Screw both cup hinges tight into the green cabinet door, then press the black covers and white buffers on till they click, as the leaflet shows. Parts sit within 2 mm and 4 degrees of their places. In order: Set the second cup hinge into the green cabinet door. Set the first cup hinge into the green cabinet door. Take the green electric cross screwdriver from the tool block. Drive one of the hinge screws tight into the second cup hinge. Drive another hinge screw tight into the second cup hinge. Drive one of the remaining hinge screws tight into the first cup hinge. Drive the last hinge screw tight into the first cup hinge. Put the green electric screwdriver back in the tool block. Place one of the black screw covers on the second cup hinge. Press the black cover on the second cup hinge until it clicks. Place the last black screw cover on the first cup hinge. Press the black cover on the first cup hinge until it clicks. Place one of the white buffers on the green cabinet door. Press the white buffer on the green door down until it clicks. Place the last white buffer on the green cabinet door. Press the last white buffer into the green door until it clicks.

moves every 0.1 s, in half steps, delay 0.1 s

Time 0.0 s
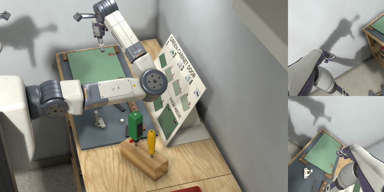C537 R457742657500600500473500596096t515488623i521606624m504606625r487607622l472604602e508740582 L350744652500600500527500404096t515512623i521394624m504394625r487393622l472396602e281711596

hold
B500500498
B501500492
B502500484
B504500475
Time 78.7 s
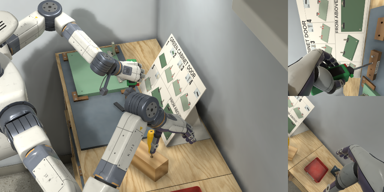C537 R521742512500600500586500551096t515488623i521606624m504606625r487607622l472604602e462741443 L489783652504568573401492513036t518480624i520428626m504430625r488432621l471434609e407723677

L500486500
L500480500
L500476498
L498472500m500508498l501500500
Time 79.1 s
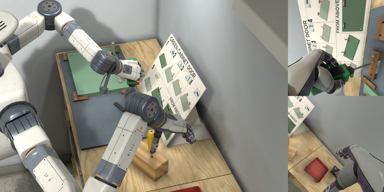C537 R521742512500600500586500551096t515488623i521606624m504606625r487607622l472604602e462741443 L489780652503568573401492513036t519480624i520428626m504430625r488432622l471434609e407721677

L494460511500506500500e479474509
L488448526500512500500e457468523
L477438556500522500500e418466544
L465438583500528500500t498468489i500519495l500502500e389476554
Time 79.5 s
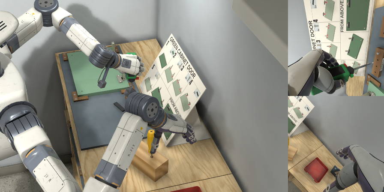C537 R521742512500600500586500551096t515488623i521606624m504606625r487607622l472604602e462741443 L488773655507568573402491518036t519480624i520428626m504430626r488432622l472434609e399716681

L456442602500532500500e364486559
L453450611500534500500e360496549
L454460613500536500500t498468490l501500500e360506539
L456468613500536500500e371510527
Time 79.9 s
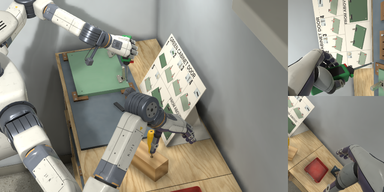C537 R521742512500600500586500551096t515488623i521606624m504606625r487607622l472604602e462741443 L482763672520568570407491536036t518480624i520428626m504430626r488432622l472434609e380715689

L454480615500536500500e385516517
L456492615500534500500e400516508
L459520606500532500500
L467544584500530498500t499469490i500518496l500502500
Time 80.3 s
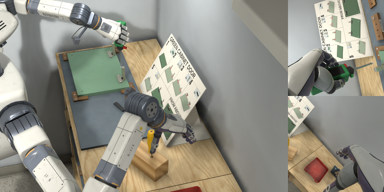C537 R521742512500600500586500551096t515488623i521606624m504606625r487607622l472604602e463741443 L474759694536569563418491556036t518480624i520428626m504430626r488432622l472434609e357717693

L478572554500524500500
L490582526502516500500
L497574505m501507498l500500499
L498554498t499470491i500517496
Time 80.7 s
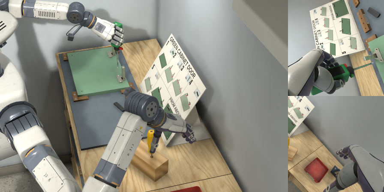C537 R521741512500600500586500551096t515488623i521606624m504606625r487607622l472604602e462741443 L469771706546569556428492569036t518480624i520428626m504430626r488432622l472434610e351724694

L500526498t499471491
Lm500507498r501503499l500501500
L500498498t499472492i500516496
hold
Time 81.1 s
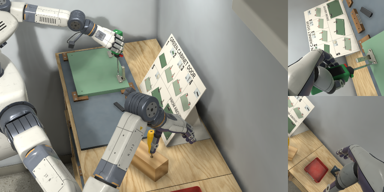C537 R521742512500600500586500551096t515488623i521606624m504606625r487607622l472604602e462740443 L469778706547568556428492569036t518480624i520428626m504430626r488432622l472433609e351727694

hold
L498502500498502500500
L498508500498502498500t499470491i500517496
L498514500498500498500e500498500
L500514500t499469490i500518495m500508498l500502500
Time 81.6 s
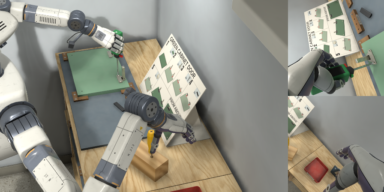C537 R521742512500600500586500551096t515488623i521606624m504606625r487607622l472604602e462741443 L469780706547569555429493570036t518480624i520428626m504430626r488432622l472434609e351727694

L500512498
L500512498
L500514498
L500514500
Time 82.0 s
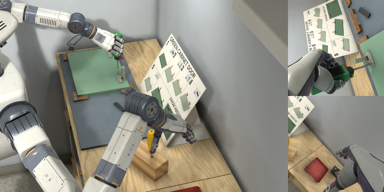C537 R521742512500600500586500551096t515488623i521606624m504606625r487607622l472604602e462741443 L469782706547569555429493570036t518480624i520428626m504430626r488432621l472434609e351727694

L498514498
L498516498
L498518500
L498520502t501468490l501501500
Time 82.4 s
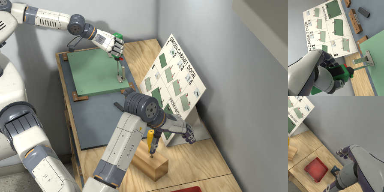C537 R521741512500600500586500551096t515488623i521606624m504606625r487607622l472604602e462741443 L469783705548568555429494570036t517480624i520428626m503430626r488432621l471434609e352727694

L498524502
L498530502
L498534502t502468489
L499536504
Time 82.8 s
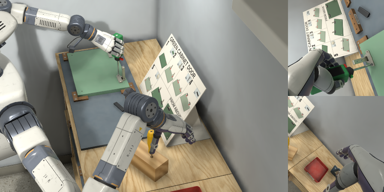C537 R521741511500600500586500551096t515488623i521606624m504606625r487607622l472604602e462741443 L470783705549567556429494570036t516480624i520429626m503430626r488432621l471433609e352728694

L497538505t502468491i501519495m501509497r500504499
L497540505
L495540505t503466489i501520494m501510496l502503500
L495540507
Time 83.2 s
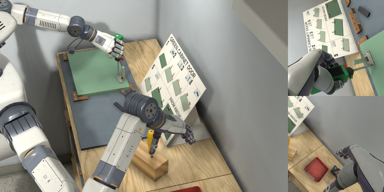C537 R521742511500600500586500551096t515488623i521606624m504606625r487607622l472604602e462741443 L470784705549567556428494570036t515481624i520429626m503430626r488432621l471433609e352728694

L495540507
Lt504462487i500521494m501510497r500504499l502502499
L497540505t504460485i500522493m501511496r500505499
Lt504459485
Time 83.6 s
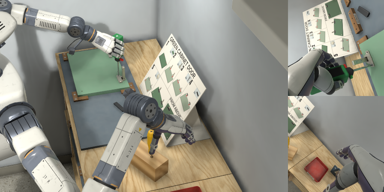C537 R521742511500600500586500551096t515488623i521606624m504606625r487607622l472604602e462741443 L470784705549567556428495570036t515481624i520430625m503431625r488432621l471433610e352728694

hold
L495538507
Lt504460486
hold
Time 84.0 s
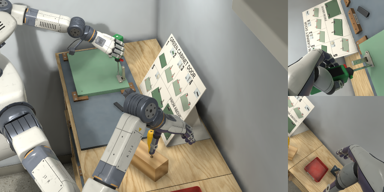C537 R521741511500600500586500551096t515488623i521606624m504606625r487607622l472604602e462741443 L470785705549567556428494569036t515481624i520430625m503431625r487432621l471433609e352728694

hold
hold
hold
L498526502
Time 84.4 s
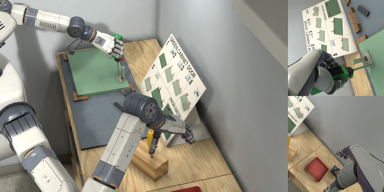C537 R520741511500600500586500551096t515488623i521606624m504606625r487607622l472604602e462741443 L469785706548567557427494569035t517480624i519428625m503430625r487432621l471434609e352728694

L498514502
L498502502
L498488500
L498464498
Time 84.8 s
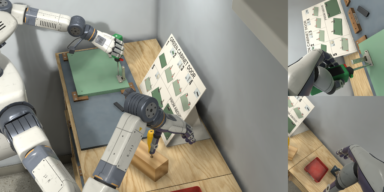C537 R521742512500600500586500551096t515488623i521606624m504606625r487607622l472604602e462741443 L469784706547568556428493569035t518480624i520428625m504430625r487433621l472434609e352728694

L499440496e496482499
L501412494500504500500t500463487i500522494l499501500e493470497
L504404485500504500500t500464488m500510497
L514414459500506500500
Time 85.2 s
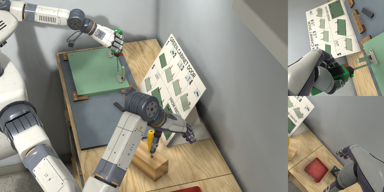C537 R521741512500600500586500551096t515488623i521606624m504606625r487607622l472604602e462740443 L469775706547569555429493570035t518480624i520428625m504431625r487433621l472434609e350725694

L523438429500508500500t500466489i500521494l500501500
L529466404500508500500t499467490i500520495m501509497l501500500
L533486393500508500500t499468490e540476498
L535506389500508500500i500519495e548482498
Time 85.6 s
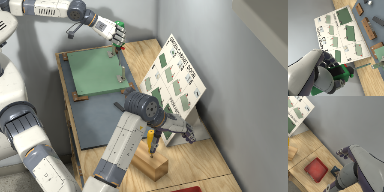C537 R521741512500600500586500551096t515488623i521606624m504606625r487607622l472604602e462740443 L473762694550569552432493573036t518480624i520428626m504431625r487433621l472434609e353721694

L535516389502510500500t499469491r500503499l500501500e552488498
L533528389500510500500t499470491i500518495m500508497e558496497
L533530393500510498500l499501500e564500494
L534536395500510498500e571506490
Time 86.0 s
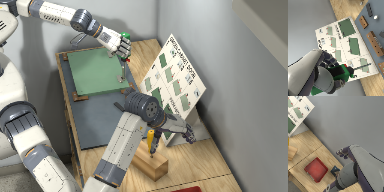C537 R521742512500600500586500551096t515488623i521606624m504606625r487607622l472604602e462741443 L480765673553569550437493577036t518481624i521429626m504431625r487433621l473434609e363718693

L532542396500510498500t499469491
L528546408500508500500t499467490i500519495m500509497
L524546421500508500500
L516542447500506500500
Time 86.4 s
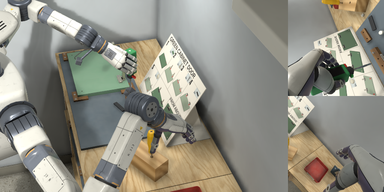C537 R521742512500600500586500551096t515488623i521606624m504606625r487607622l472604602e462740443 L486773653556569546441493581036t518480624i521429626m504431625r487433621l472434609e377721691

L509532468
L502520486
Lt499468490l501500500
hold
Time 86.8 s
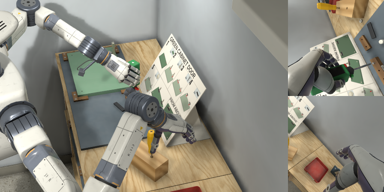C537 R521742512500600500586500551096t515488623i521606624m504606625r487607622l472604602e462741443 L488780645557569545443493582036t518480624i521429626m504431625r487433621l472434609e383726690

hold
L500504500502502500500
L502510502
L502510502502500498500
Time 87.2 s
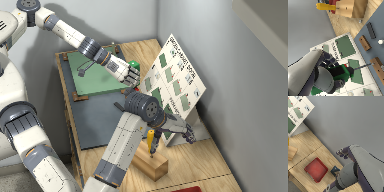C537 R521742512500600500586500551096t515488623i521606624m504606625r487607622l472604602e462741443 L488780645557569545444493583036t518480624i521429626m504431625r487433621l473434609e383726690

hold
hold
L498496498
Lt499469491i499518495r501503499l499501500
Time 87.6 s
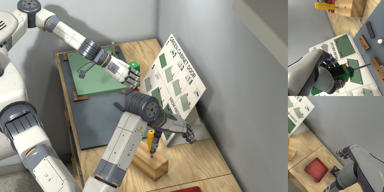C537 R521742512500600500586500551096t515488623i521606624m504606625r487607622l472604602e462741443 L489782646558568545444493582036t518480624i521429626m504431625r487432621l473434609e383727690

hold
L500500500
L498502500
L498502500
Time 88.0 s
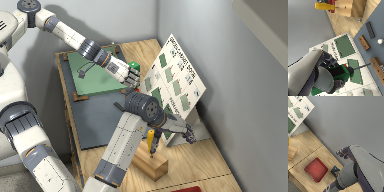C537 R521742512500600500586500551096t515488623i521606624m504606625r487607622l472604602e462741443 L489782646558568545444493582036t518480624i520429626m503431625r488433621l472434609e383727690

L498502500
L500502500
L500504500
L500504498
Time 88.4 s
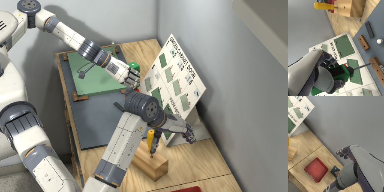C537 R521742512500600500586500551096t515488623i521606624m504606625r487607622l472604602e462741443 L489782646558568545444493582036t518480624i520429626m503431625r488433621l472434609e383728690

hold
hold
hold
Lt499468490m501508497l501501500
L500500500
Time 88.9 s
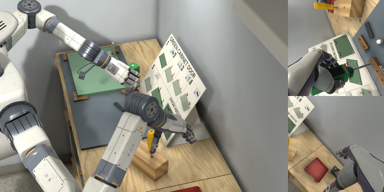C537 R521742512500600500586500551096t515488623i521606624m504606625r487607622l472604602e462741443 L489783646558568545444493582036t518481624i520429626m503431625r488433621l472434609e383728690

hold
L500502500
Lt499467489i500519494m501509497
hold
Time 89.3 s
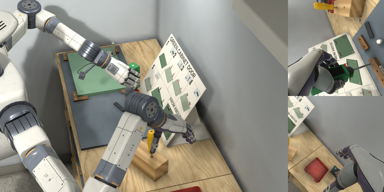C537 R521742512500600500586500551096t515488623i521606624m504606625r487607622l472604602e462741443 L489783646558568545444493582036t518480624i520429626m504430625r488432621l472434609e383728690

hold
L498500500t500464488i501520494
L496500501t500463487i501521494m500510497
hold
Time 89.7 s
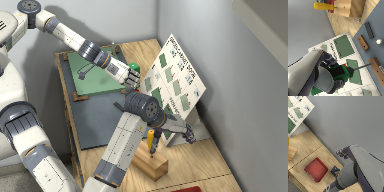C537 R521742512500600500586500551096t515488623i521606624m504606625r487607622l472604602e462741443 L489783645558568545444493582036t517480624i520429625m505430625r488432621l472434609e383728690

L498498502
L500496500
L500492500t500464488
L500486500t500465488i499520494m500509497
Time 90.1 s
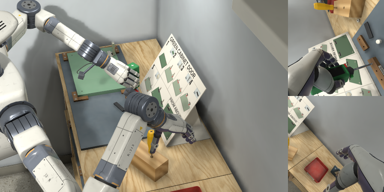C537 R521742512500600500586500551096t515488623i521606624m504606625r487607622l472604602e462741443 L488783646558568545444493582036t517480624i521429625m504431625r488432621l473434609e383728690

L500480500
L500476498t500466489i499519495r500503500
L500474498
L500480498
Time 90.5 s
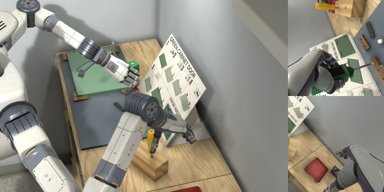C537 R521742512500600500586500551096t515488623i521606624m504606625r487607622l472604602e462741443 L488780646558568545444493582036t517480624i520429625m504430625r488432621l472434609e382726690

Lt500467489r500504499
L498498500
hold
hold
